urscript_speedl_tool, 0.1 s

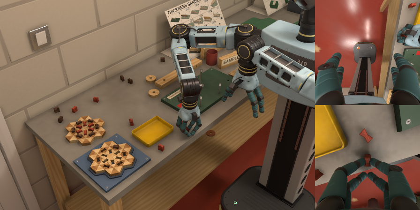R 100 974 1072, 0 100 -1, 91 0 42, 6, tips 19 -11 131, 19 11 130, -19 7 129, -19 -9 130. L 277 756 967, 0 100 0, -70 0 72, 112, tips 19 66 131, 19 -66 131, -19 -66 131, -19 66 131. Base. Camera 1001, -2 61 79, 100 3 0

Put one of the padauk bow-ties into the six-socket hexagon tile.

speedl(in_tool([-0.005, -0.008, -0.104, 0.00, 0.00, 0.00]), a=5) # right
rq_move(255) # right
set_thumb([0.000, 0.000, 0.000]) # right
set_index([0.000, 0.000, 0.000]) # right
set_middle([0.000, 0.000, 0.000]) # right
set_ring([0.000, 0.000, 0.000]) # right
speedl(in_tool([0.000, 0.000, 0.000, 0.00, 0.00, 0.00]), a=5) # left
rq_move(0) # left
set_thumb([0.000, 0.000, 0.000]) # left
set_index([0.000, 0.000, 0.000]) # left
set_middle([0.000, 0.000, 0.000]) # left
set_ring([0.000, 0.000, 0.000]) # left
set_base([0.000, 0.000, 0.00])
